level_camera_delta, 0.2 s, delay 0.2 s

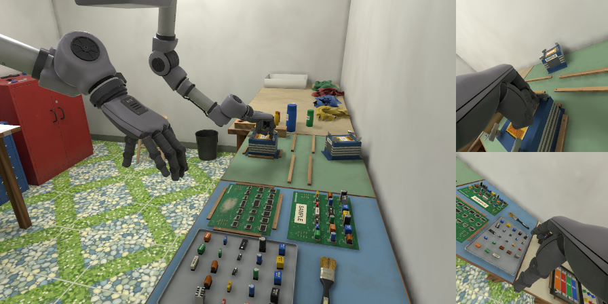R -147 248 516, 0 100 0, 96 0 -27, 96, tips 15 -12 123, 26 105 124, 5 106 125, -16 106 122, -40 102 103. L 171 445 1188, 34 94 8, -85 34 -40, 0, tips 21 -44 80, 20 -46 124, 5 -44 75, -11 -40 66, -27 -37 60. Base. Camera 1316, -1 40 92, 100 2 0

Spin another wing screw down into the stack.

R501500500t500500500 L521499489500500500500t500500500i501492502m500500500r500501500l500500500 B500500500
